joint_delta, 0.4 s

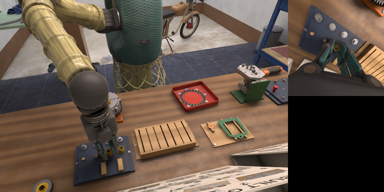R joints 123 31 41 68 -51 -75 8, 921 -341 48, 0 1 -100, -19 98 1, 20. Torso joints 456. Base. Camera 1266 -307 529, -73 19 -65, 29 96 -4

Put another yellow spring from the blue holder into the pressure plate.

R499500499501500502500488 B500500500
